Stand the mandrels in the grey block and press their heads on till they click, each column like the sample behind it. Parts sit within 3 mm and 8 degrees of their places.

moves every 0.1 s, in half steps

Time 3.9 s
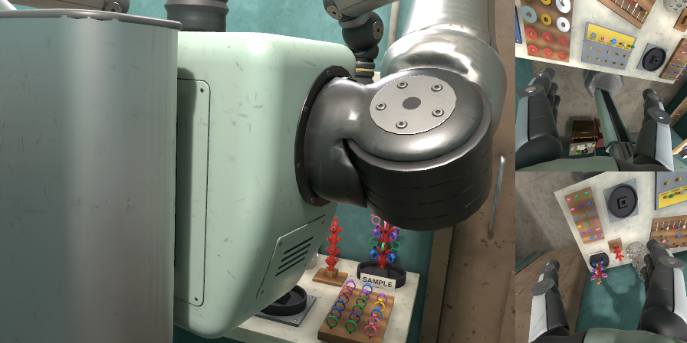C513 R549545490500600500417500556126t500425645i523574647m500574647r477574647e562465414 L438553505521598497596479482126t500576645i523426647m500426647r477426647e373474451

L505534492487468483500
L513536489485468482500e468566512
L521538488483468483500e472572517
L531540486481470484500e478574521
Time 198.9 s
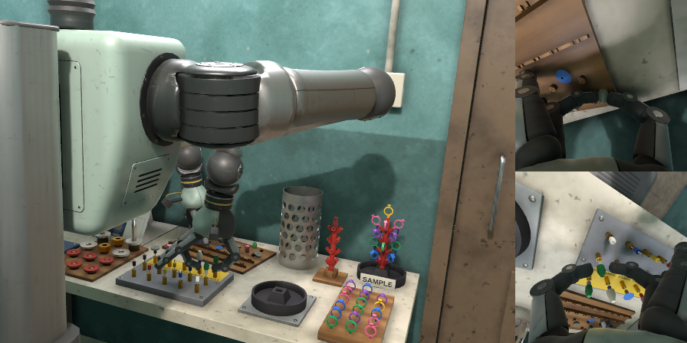C513 R478616498486599498402486486021t500480629i523601630m500518630r477599633e552515477 L465626581516599500446508584008t500516628i523407637m500490629r477409639e394522548

Rr500504496 Lt500495498i500507504
L497502499500498500500i500507504m500507497
Rr500504496 L497502499i500507504r500505503
Rr500502498 Lr500506503
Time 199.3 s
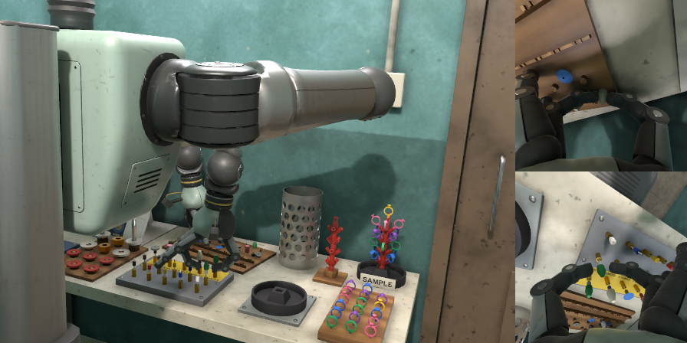C513 R478616498486599498402486486021t500480629i523602629m500518630r477599633e552515477 L465626581516599500445509583008t500516628i523409638m500490630r477416642e394522548

R499494498 L497498499
R497466499 L494484500i500507504r500503501
R494434502500496500500 L489466498i500507504r500503501
R487408511499484498500r500505496 L482456481i500507504r500503501
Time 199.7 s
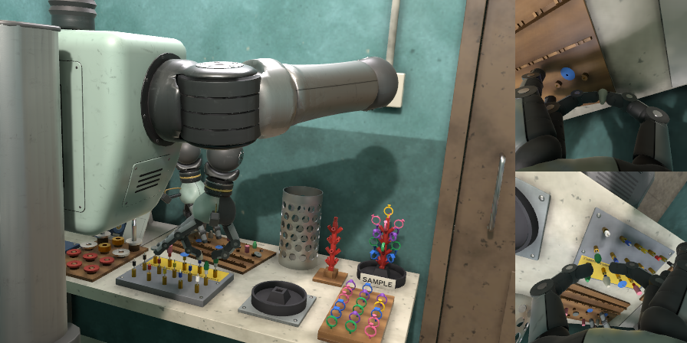C513 R478606498486599498402486484021t500480629i523602629m500518630r477598634e552510476 L464621580516599500445509583007t500515628i523416642m500490630r477420644e392520548

R481394524501472497500e477422507 L474456459502498499500i500506503
R482392543501458497500r500503497 L466456432i500506503
R490400559499446498500t500501500m500499500r500503497 L465456408500498500500e441468501
R502418574499438498500t500502499m500497499r500502498e454426513 L468462394500496500500
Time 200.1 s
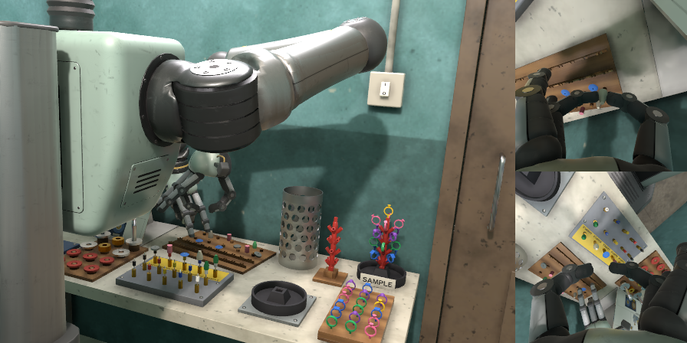C513 R475583509489599494414488451020t500480629i523602629m500518630r477599632e546494478 L456612564517599502444508582007t500515628i523422645m500490630r477422645e379513549

R513442579499434498500t500501500m500499500e446428514 L475468388
R520466582502434499500r500503498e443448519 L482472385498498501500
R524486581502434499500 L486476383498496501500
R531502582504432499500r500503497 L496478382
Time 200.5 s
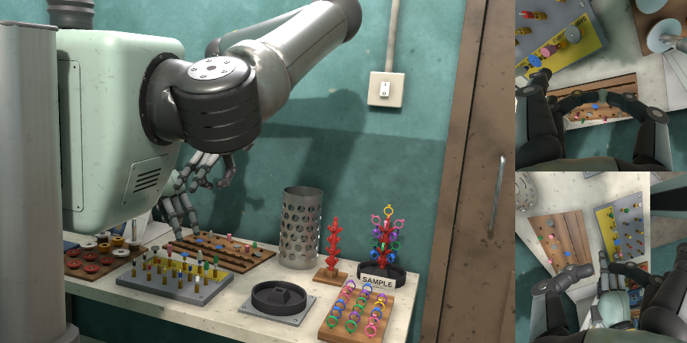C513 R480577528494599490449488415019t500481629i523602629m500517630r477601631e534482481 L453606539517599502442508581007t500515628i523422645m500490630r477422645e373510548

R534520579504432499500 L502486382499498503500
R539538575504432499500 L517490382499498503500
R541554570504434499500 L532496387500498500500e581500499
R546576564504436499500 L548504396500498500500e603504491
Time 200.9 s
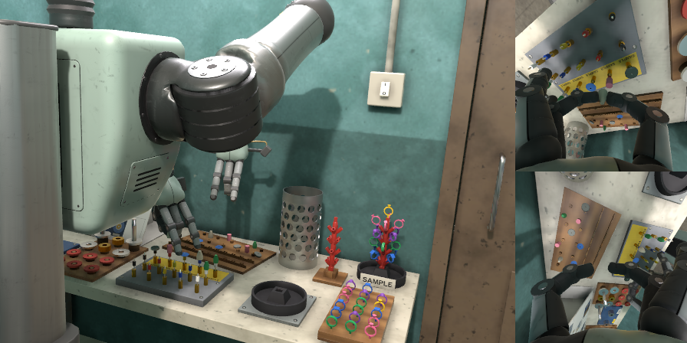C513 R488587545499599490497490401019t500481629i523602629m500517630r477602629e523484489 L458605514516599503440508580007t500515628i523422645m500490630r477422645e385509548

R547592551504438499500 L559512413498498501500e604512486
R545606534504446499500e491578531 L558514438498498501500e589516486
R538608522504458500500e512598525 L549512460e563514487
R527598505502470499500e515590516 L529518480
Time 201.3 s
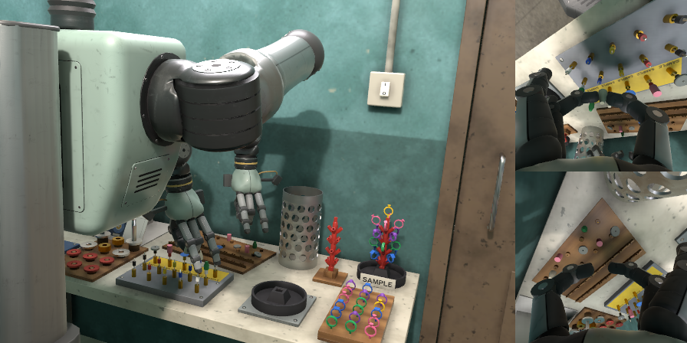C513 R498609552502600491533491406019t500481629i523602629m500517630r477602629e520499496 L469608502516599502439508579007t500515628i523422645m500490630r477422645e405512545

R520576497502480499500 L511522494
R509552495 L499514498
R500534496e501532504
R499518496e499524503
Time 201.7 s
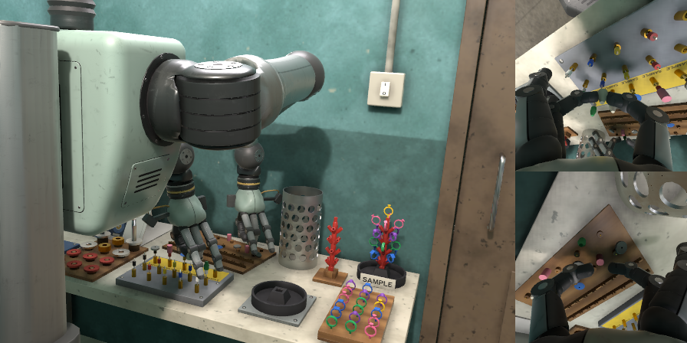C513 R499620552503600492539491408019t500481629i523602629m500517630r477602629e521509497 L470611502516599502439508579008t500516628i523422645m500490630r477422645e407514544

Re501512502
hold
L499500498
Lt500494498m500508496
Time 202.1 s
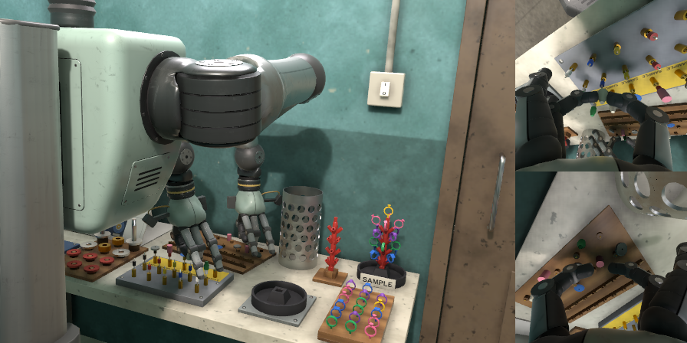C513 R500620552503600492539491408019t500481629i523602629m500517630r477602629e522510497 L470611502516599502439508579008t500516628i523422645m500490630r477422645e407514544

L500502496t500494497m500509495
L502506495
R499498496 L502508495
L501508497
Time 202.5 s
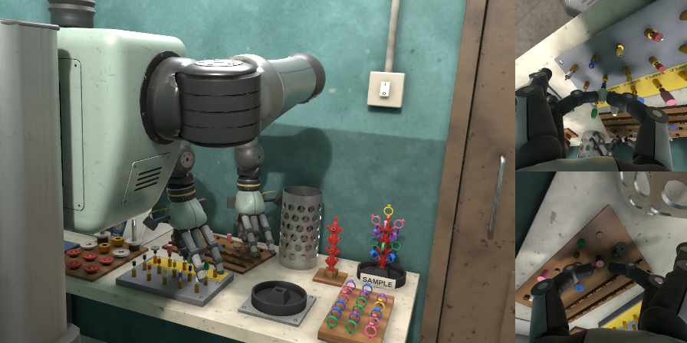C513 R500620552503600492539491408019t500481629i523602629m500517630r477602629e522510497 L470613501516599502439508579008t500516628i523422645m500490630r477422645e408515544

L499508498
L499506498
L499506498
L499508498
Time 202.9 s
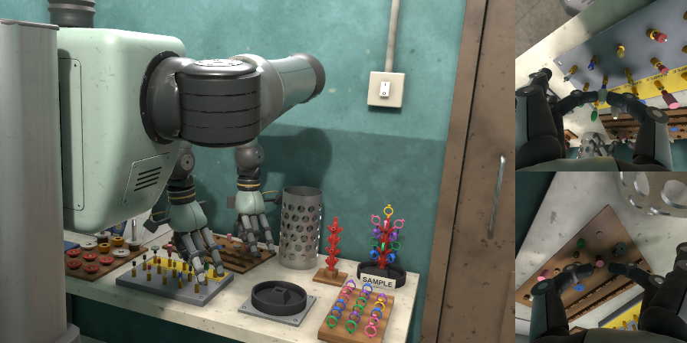C513 R500620552503600492539491408019t500481629i523602629m500517630r477602629e522510497 L470614501516599502439508579008t500515628i523422645m500489630r477422645e408516544

hold
L499498498
hold
hold
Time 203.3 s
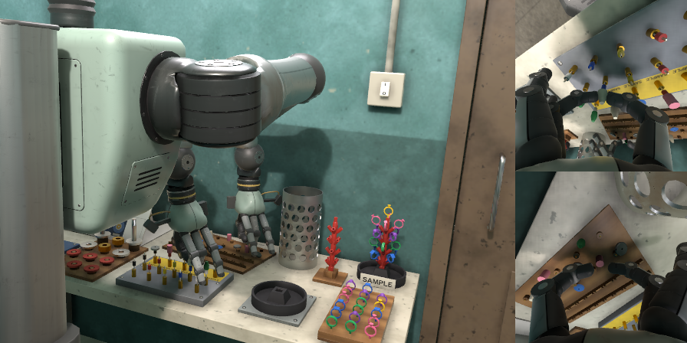C513 R500620552503600492539491408019t500481629i523602629m500517630r477602629e522510497 L471614501516599502439508579008t500516628i523422645m500489630r477422645e408516544

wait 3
Lt500493497i500499500m500511494
L497506499t500489494i500498499m500517489r500499500
L497510499t500488493i500499500m500519488
L498512501
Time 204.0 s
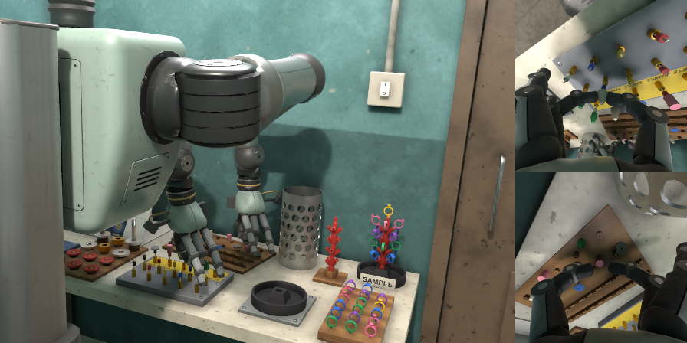C513 R500620552503600492539491408019t500481629i523602629m500517630r477602629e522510497 L470614501516599502439508579008t500515628i523421645m500489630r477421645e408517544

L498514501i500501500r500501500
hold
L497510499
L497508499
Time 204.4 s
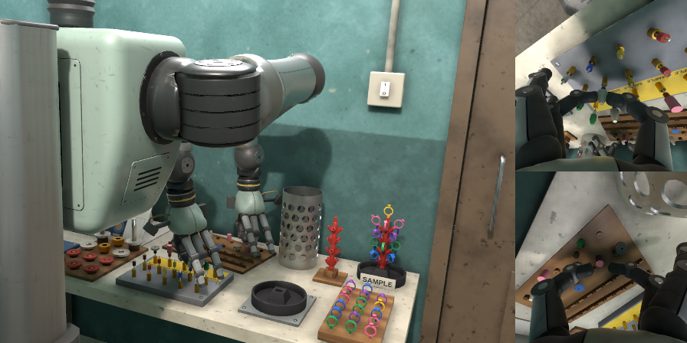C513 R500620552503600492539491408019t500481629i523602629m500517630r477602629e522510497 L470615502516599502439508579008t500515628i523422645m500489630r477422645e408518544

L497510499
hold
hold
hold
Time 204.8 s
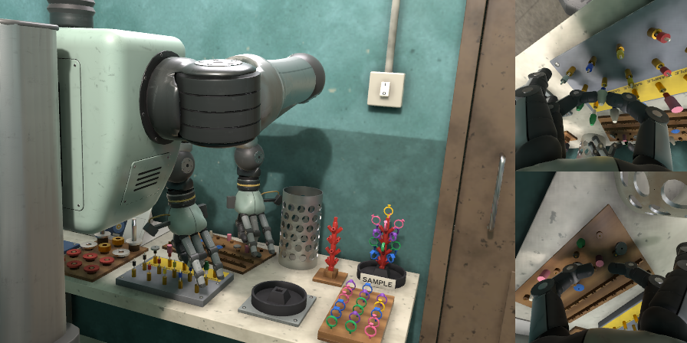C513 R500620552503600492539491408019t500481629i523602629m500517630r477602629e522510497 L470615502516599502440508579008t500515627i523422645m500489630r477422645e408518544

hold
hold
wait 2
R500504500
R502512499 Lt500491497m500517491
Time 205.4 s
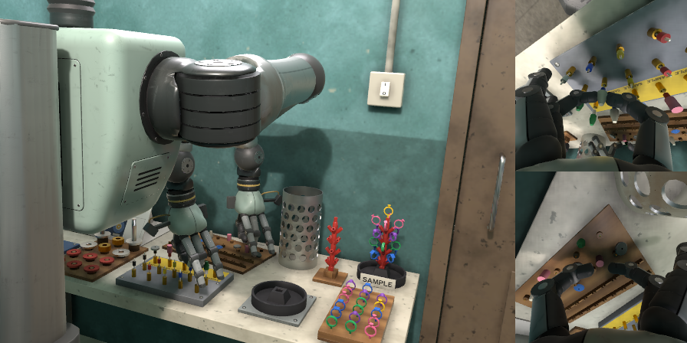C513 R500621552503600492539491408019t500481629i523602629m500517630r477602629e522511497 L470616502516599502439508579008t500515627i523422645m500489630r477422645e408518544

R501516497 Lt500492497m500515492
R499516498 Lt500493498m500513494
R499510498 Lt500494498m500512494
R499504498 Lt500495499m500511495
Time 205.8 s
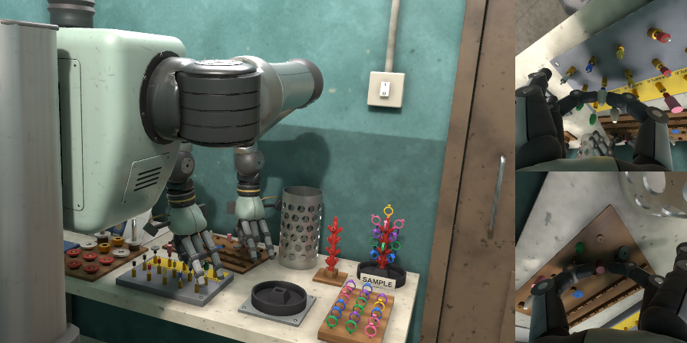C513 R500624552503600492539491408019t500481629i523602629m500517630r477602629e521513498 L470616502516599502439508579008t500515627i523422645m500489630r477422645e408518544

hold
Lm500510495
Rt500502500m500499500 Lt500496499m500508497
Rt500505500m500496500 Lt500499500m500503499
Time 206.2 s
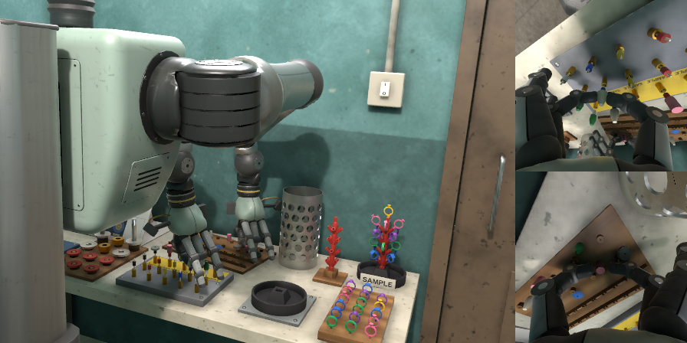C513 R500624552503600492539491408018t500481629i523602629m500517630r477602629e521513498 L470616502516599502439508579008t500515627i523422645m500489630r477422645e408518544

Lt500501500m500501500
Rt500504500m500496500 Lm500499500
Rt500504500m500496500 Lt500501500
R499498498m500496500 Lt500501500m500499500
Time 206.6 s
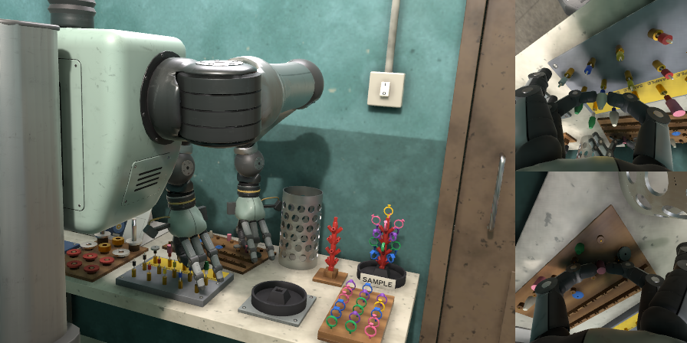C513 R500624552503600492539491408010t500486629i523602629m500513630r477602629e521513498 L470617502516599502439508579011t500517628i523422645m500487630r477422645e408518544

Rt500499499m500499499 Lt500503500m500497500
Rt500501498i500499501m500496497r500497503 Lt500507500i500492496m500493500r500492496
Rt500503497i500497503m500493496r500494505 Lt500507501i500484491m500493500r500484491
Ri500494505 Lt500503501i500483491m500495500
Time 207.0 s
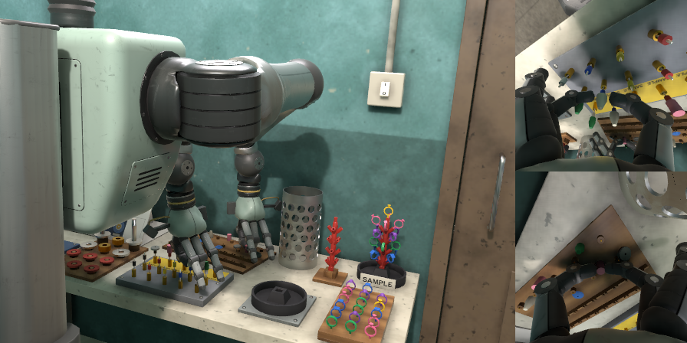C513 R500624552503600492539491408008t500486628i523601630m500511629r477601631e521513498 L470617502516599502439508579021t500521628i523415642m500482630r477416642e408518544

Rt500505498i500494505m500493497r500494505 Lt500500501i500487492r500487492
Ri500494505r500494505 Li500490492r500491493
Ri500494505r500493505 Li500493494r500492494
Ri500493504r500493505 Lr500494495
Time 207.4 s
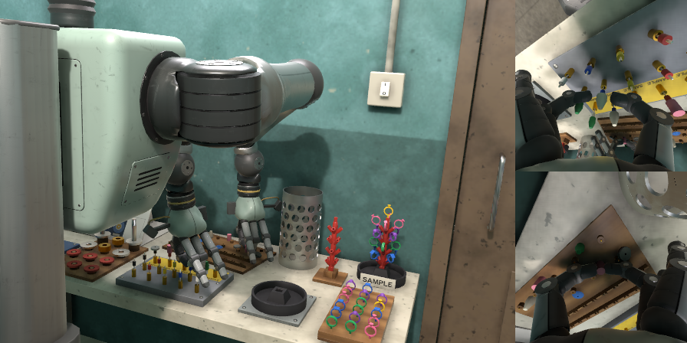C513 R500624552503600492539491408007t500486628i523595636m500511629r477593637e521513498 L470617502516599502439508579024t500522628i523401632m500480630r477402633e408518544

Ri500493504
Ri500493504r500495503
Ri500493504 Lr500499499
L499494498
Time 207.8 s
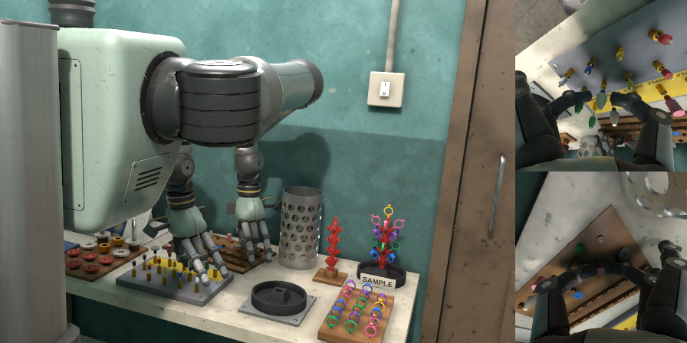C513 R500624552503600492539491408007t500486628i523585641m500511629r477586641e521513498 L470617502516599502439508579024t500521629i523398630m500480630r477398629e408518544

R499498496500498500500i500494503r500497502 L499468498
Ri500495503r500497502 L495442498
R499498498 L472432500
R497494499i500496502r500499500 L446432503
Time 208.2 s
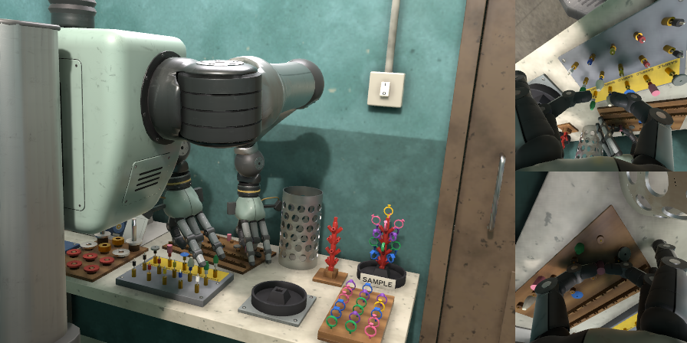C513 R500624552503600492539491408007t500486628i523580644m500511629r477583643e521513498 L466604502516599502439508579024t500521629i523398630m500480630r477398629e405512545

R495472498 L428428514e423432510
R493446494 L421422528t500499500m500501500e401410503
R480424480r500498501 L422424542500500500500m500502499r500501501e382426498
R463414465 L428428557m500501500r500499500
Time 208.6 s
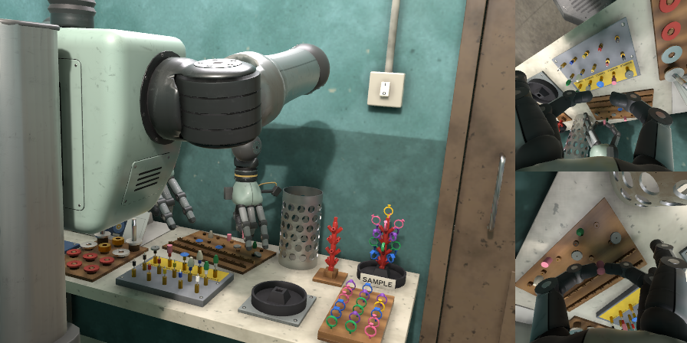C513 R497611549503600492539492408007t500486628i523577645m500511629r477583643e523506496 L450588510517599502440509579022t500521629i523398630m500481630r477398629e384495546

R442418449r500496502 L438440573t500499500m500502500r500500501
R430430439 L448454588m500500501r500499500
R429446437498508501500 L464470591499508503500
R434460439498520501500 L480482587498522505500e459494488
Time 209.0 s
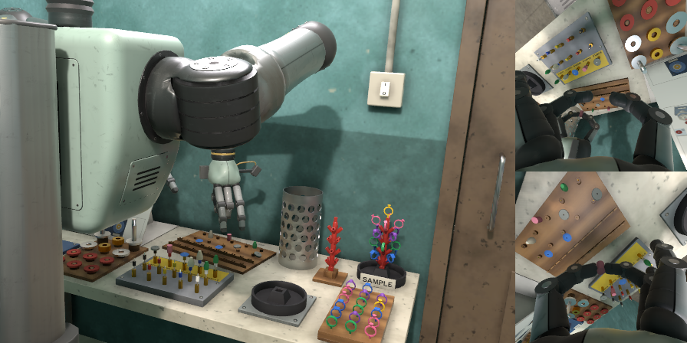C513 R482597537503600492535492407007t500486628i523577645m500511629r477580645e526496492 L439579529516599500444509582021t500520629i523398630m500481631r477397629e359493543

R438472442498538501500e496490500 L494496586495538510500e501474491
R441478445498554501500e489482500 L503504587495552515500e536472499
R446486448498562501500e492490501 L512510581496560517500e565484507
R449492451500564500500 L516516571497562516500e585492510
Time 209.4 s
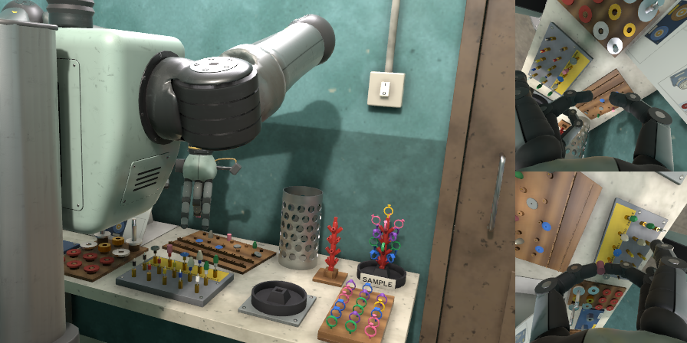C513 R469594525500600492495492400007t500486628i523577645m500511629r477579645e525493492 L440581547504600492479509597021t500520629i523398630m500481631r477398630e365488542

R455496455500566500500 L520524565500562517500e597492508
R457498459499568503500e500510504 L525528561500564517500e608494502
R460504462499568503500e494502502 L532532556502564516500
R462508463500566500500e496512506 L537534552506562515500
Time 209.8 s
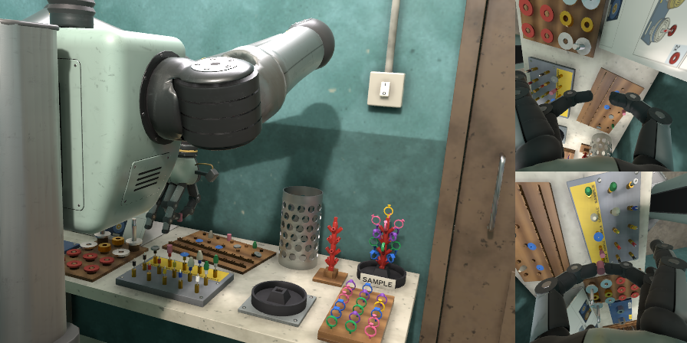C513 R459594517496600493447492416007t500486628i523577645m500511629r477579645e524494493 L446587561488599493525510596021t500520629i523398630m500481631r477398630e387487543

R466512466500564500500e501528508 L541540546508562516500
R467516470498566501500e497532510 L547548544510564515500
R472526472498566501500 L556558541511564513500
R475534473501564502500 L563566536513562512500
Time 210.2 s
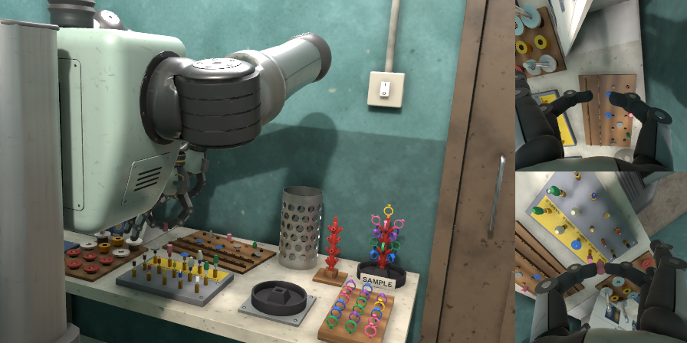C513 R452599511493600495413491451007t500486628i523577645m500511629r477579645e524501495 L456599572477597508566509575021t500520629i523398630m500481631r477398630e411492539

R481540479500556500500 L571574529512558510500e591574476
R489540487500544500500 L574576519511552507500e578590479
R493538494500526500500 L564570510510538505500e559586480
R497530497 L546554502509522501500e540568483
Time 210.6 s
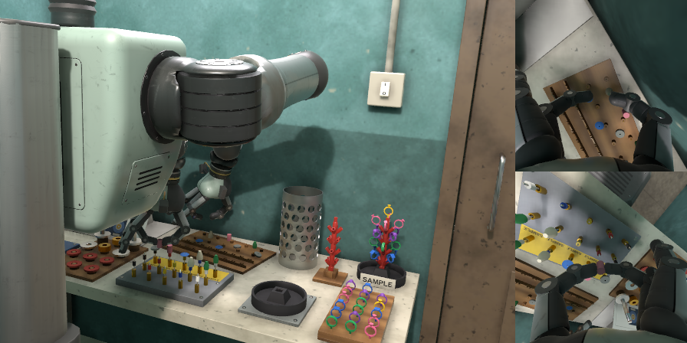C513 R450608509492600497403491477007t500486628i523577645m500511629r477579645e523509497 L471614577477595523586510550021t500520629i523398630m500481631r477398630e428508534

R497516497 L525542497504510500500e525554488
R499504498 L507532497502504499500e514534492
L499518496e504518499
hold
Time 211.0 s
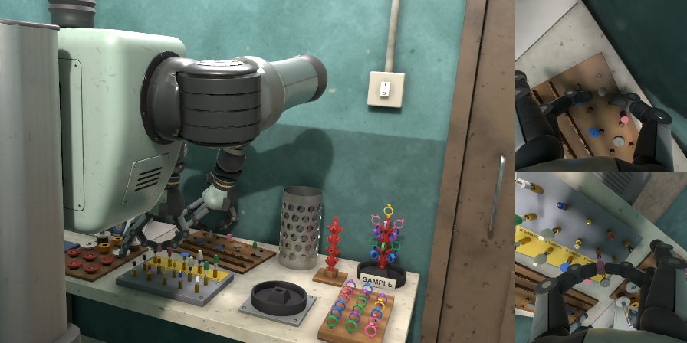C513 R450609509491600497403491476007t500486628i523577645m500511629r477579645e523511497 L473620577477594524588509547021t500520629i523398630m500481631r477398630e431515532

hold
hold
R499500498500502500500t500506497i500502499m500491496
R499502496t500510494i500503499m500485492r500501499
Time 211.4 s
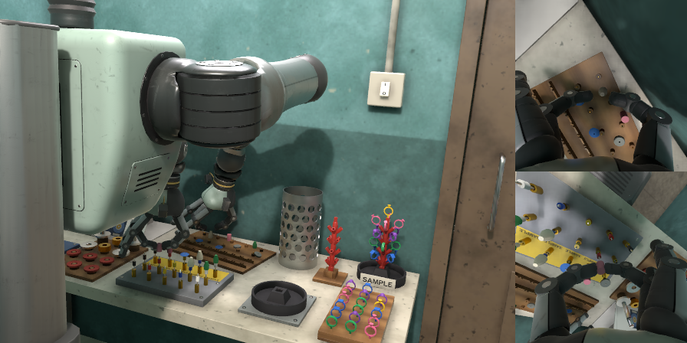C513 R450609509491600497403491477007t500486628i523578645m500511629r477579645e523511497 L473620577477594524588509547021t500520629i523398630m500481631r477398630e431515532

R500506496t500513492i500502499m500481488r500500499
R500510496
R499510498t500513492i500499501m500480488r500499500
R497508499i500499501r500499501
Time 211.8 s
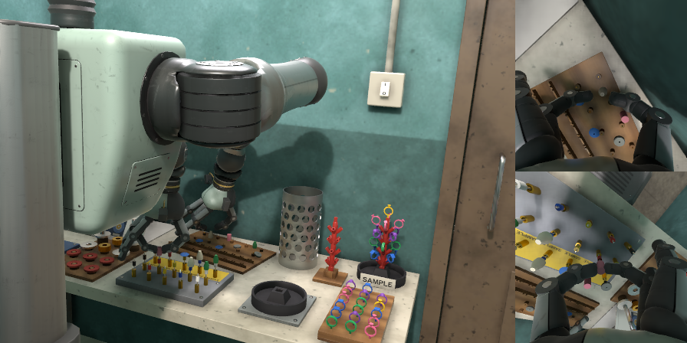C513 R450611509491600497403491477006t500487629i523580644m500511630r477579644e523512497 L473620577477594524588509547021t500520629i523398630m500481631r477398630e431515532

R499508498i500498501
R499506498
R499506498502500499500
R499506498
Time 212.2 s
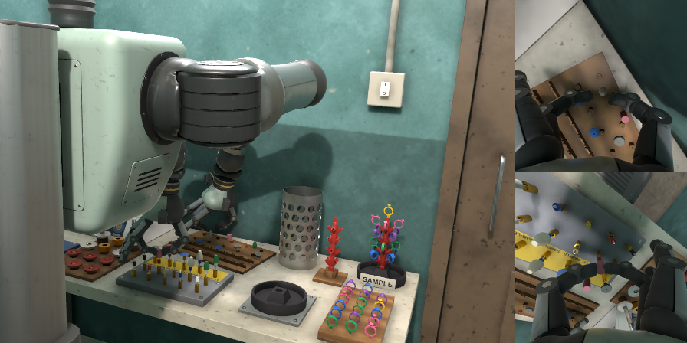C513 R450613509491600498403491477006t500487629i523577645m500511630r477578645e523513497 L473620577477594524588509547021t500520629i523398630m500481631r477398630e431515532

R499498498
hold
hold
hold
R499500498
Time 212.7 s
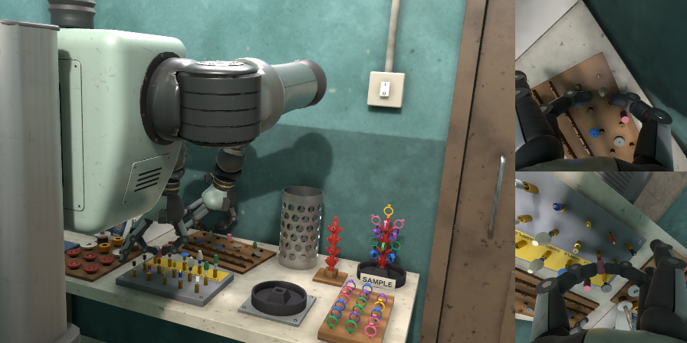C513 R450612509492600498403491477006t500487629i523577645m500511630r477578645e523513497 L473620577477594524588509547021t500520629i523398630m500481631r477398630e431515532

hold
hold
R499504498
R499510498
R500512500
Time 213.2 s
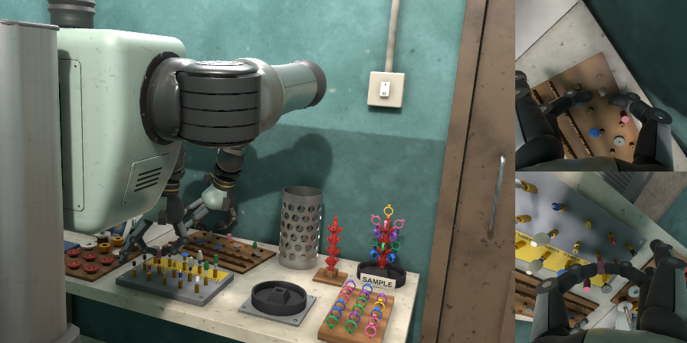C513 R450613509491600498403491477006t500487628i523577645m500511630r477578645e523513497 L473620577477594524588509547021t500520629i523398630m500481631r477398630e431515532

R500510500
R499510498
R499510498
R499510498
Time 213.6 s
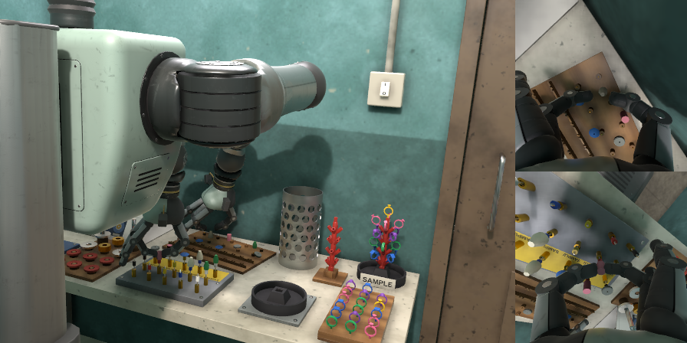C513 R450614509492600498403491477006t500487628i523577645m500511630r477578645e522514497 L473620577477594524588509547021t500520629i523398630m500481631r477398630e431515532

R499508496
hold
hold
Rt500512493m500482489r500499500 L498508501
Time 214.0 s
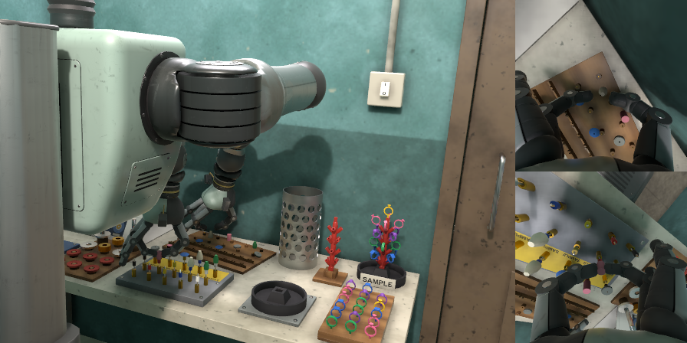C513 R450614509492600498403491477006t500487628i523577645m500511630r477578645e522514497 L473620577477594524588509547021t500520629i523398630m500481631r477398630e431515532

Rt500510495m500485492 L499516503
Rt500508496m500487493 L498518501e504528499
Rt500507497m500488495 L497518499e502528499
Rt500506497m500489495 L497514497e501520497
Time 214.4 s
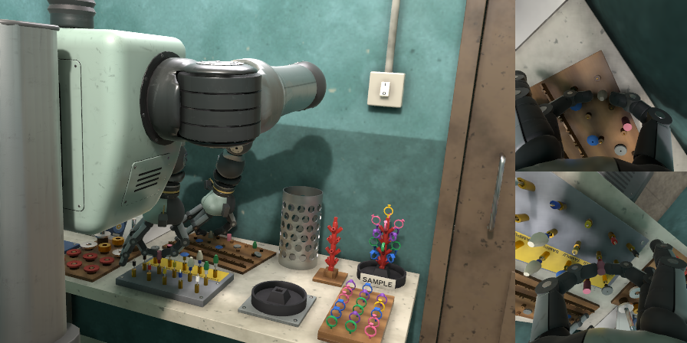C513 R450614509492600498403491477006t500487628i523577645m500511629r477577645e522514497 L473624577477594524588509547021t500520629i523398630m500481631r477398630e431520532

Rm500490496 L500504500e505512496
Rt500505498m500491497 L499502498e503510497
hold
Rm500492497
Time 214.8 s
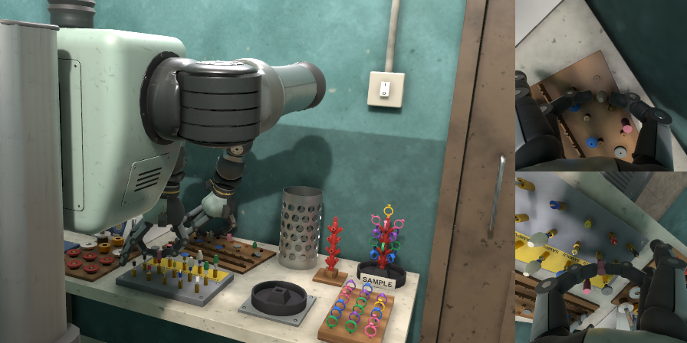C513 R450614509492600498403491477007t500487628i523577645m500511629r477577645e522514497 L473625577477594524588509547021t500520629i523398630m500481631r477398630e431521532

Rt500504499m500494498 Lt500499500m500502500
Rt500501500m500498500 Lt500496500m500505500
Rt500499500m500499500
Rm500500501 Lt500496500m500505500
Rt500499500m500501500 Lt500497500m500505500
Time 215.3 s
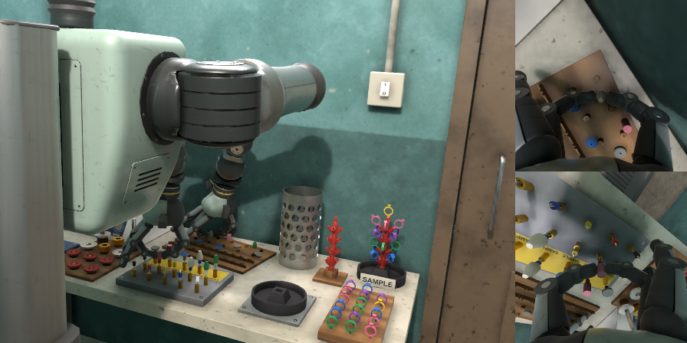C513 R450615509492600498403491477008t500486628i523577645m500512630r477577645e522515497 L473625577477594524588509547014t500517629i523398630m500486631r477398630e431521532

Rt500499500 Lt500497500m500505500
Rt500496500m500503500 Lt500497500m500501500
Rt500494500m500504499 Lt500500499m500502498r500500499
Rt500495500 Lt500498498i500505504m500505496r500502502
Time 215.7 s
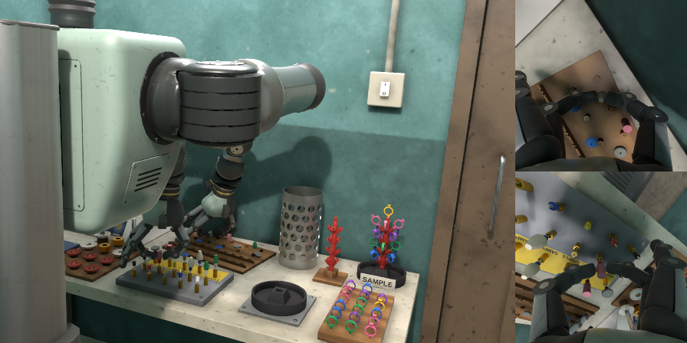C513 R450615509492600498403491477014t500483628i523577645m500514630r477577645e522515497 L473625577477594524588509547010t500516629i523398630m500488631r477398630e431521532

Rt500498500i500512494m500503500r500512494 Lt500498498i500506505m500507496r500506505
Rt500499501i500514492m500502501r500517491 Lt500497498i500506505r500507506
Ri500514492r500514492 Lt500496498i500506505m500507497r500507506
Ri500513491m500501501r500513491 Li500507505r500506505
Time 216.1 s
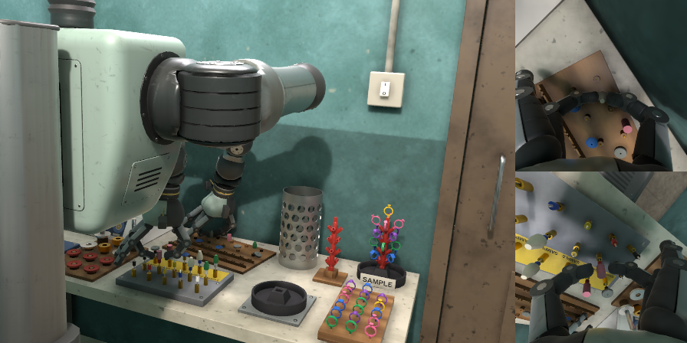C513 R450615509492600498403491477019t500480628i523590639m500517630r477591638e522515497 L473625577477594524588509547008t500516628i523404635m500490629r477405635e431521532

Ri500511492r500510492 Lt500495498i500507505r500506504
Ri500509493r500509493 L499498498i500507504m500507497
R500494500 L497496499502500499500i500507504
R504466499 L490478497i500507504r500506504
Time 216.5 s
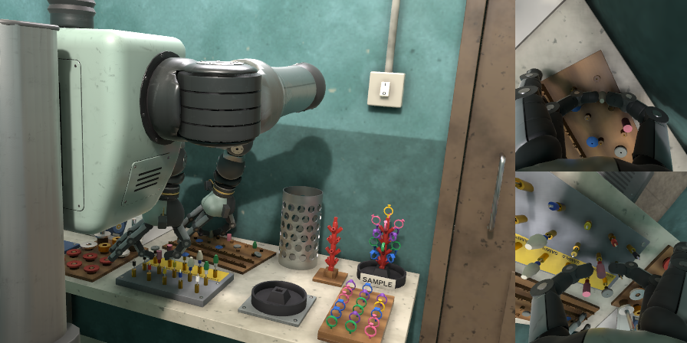C513 R450615509492600498403491477020t500480629i523601630m500518630r477602630e522515497 L473625577477594524588509547007t500515628i523413640m500490630r477408638e431521532

R509434496 L480458497502496499500t500495498i500507504r500507504
R529410493i500501499 L456444491502488499500
R550398490e553414459 L435440482502482499500i500504502r500505503
R564392495500498500500e559398441 L421430468500472500500i500503501m500508497r500505503e434428529
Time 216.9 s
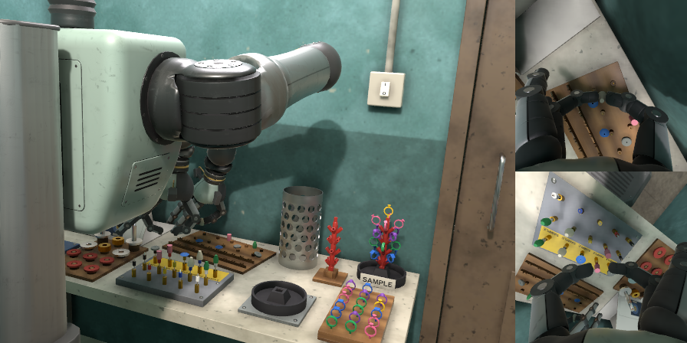C513 R457597508491600499403491477020t500480629i523602630m500518630r477602629e530501492 L464614575476594524584508554007t500515628i523419644m500490630r477415642e421510538

R567394502501498502500e561416434 L415426451498464501500e443414513
R575398517501498502500e559434430 L418428435501456502500e449410502
R579408532e542432431 L427434421499452503500e459418494
R581422550501498502500e529442440 L438440410498448501500e462432489
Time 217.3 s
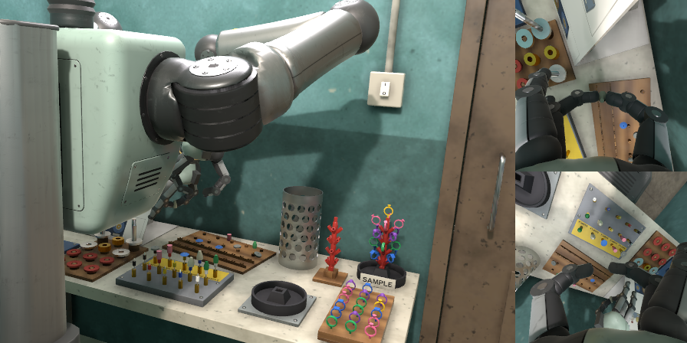C513 R473575511490599499404490475020t500480629i523603629m500518630r477602629e542484476 L447599562470594516564507577007t500515629i523422645m500490631r477419644e408491539

R582436569501498502500e519464459 L445446399498442501500e467438487
R579464583501498502500e506488487 L456456390498440501500e475450486
R577490595503496501500e493502509 L469464384498438501500e479462489
R567520599503496501500e483518528 L482476380496436501500e482486498
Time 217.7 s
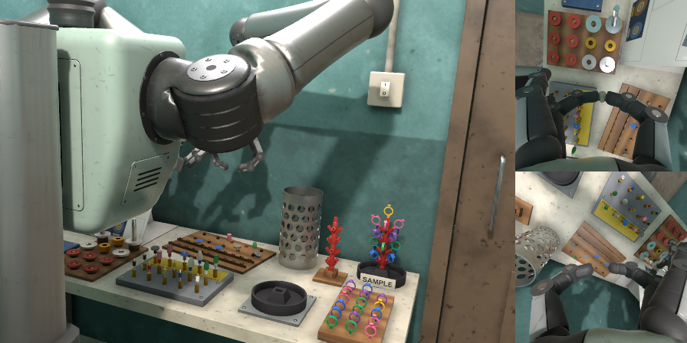C513 R491566529487599500404488473020t500480629i523603629m500518630r477602629e545479471 L438589538467594502525507597007t500515629i523421645m500490631r477419644e400479537

R559546599503498501500e476532543 L496484375496432501500e484510508
R545570590503498501500e472544551 L513498375498432501500e496530517
R534588579504498500500e474562555 L527510379498434501500e509544518
R525602565504498499500e475574552 L545526389496436501500e528556517
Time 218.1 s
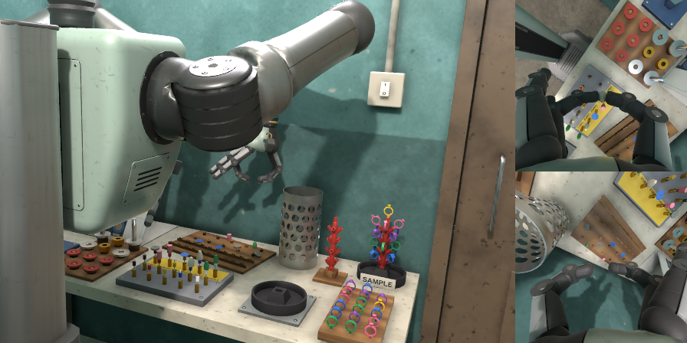C513 R502580550485599500405486471020t500480629i523603629m500518630r477602629e539489481 L440588511470594485475507597007t500515629i523421645m500490631r477419644e399483539

R515612552504498499500e472578549 L563540401496438501500e544566513
R509620540503498501500e471580543 L579554421497446499500
R500622528e473580536 L585564442499456498500
R495606515 L579562466499468498500
